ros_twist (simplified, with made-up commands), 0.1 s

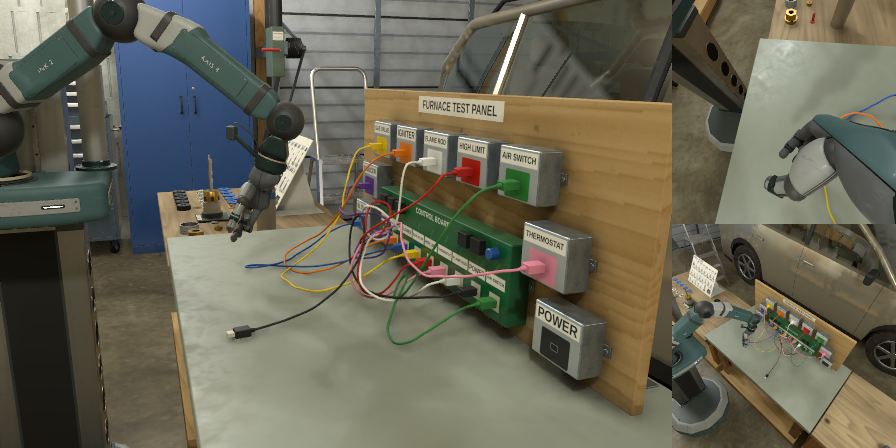R 238 435 103, 41 -59 -70, -73 24 -64, 19, tips 15 24 124, 15 71 125, 6 44 74. Base. Camera 1359 280 395, -92 30 -24, 31 95 0

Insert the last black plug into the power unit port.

twist: {linear: {x: 0.000, y: 0.000, z: 0.000}, angular: {x: 0.00, y: 0.00, z: 0.00}}
gripper: {position: 0.019}
thumb: {thumb_x: 0.000, thumb_y: 0.000, thumb_z: 0.000}
index: {index_x: 0.000, index_y: 0.000, index_z: 0.000}
middle: {middle_x: 0.000, middle_y: 0.000, middle_z: 0.000}
cmd_vel: {linear: {x: 0.031, y: 0.000}, angular: {z: 0.00}}
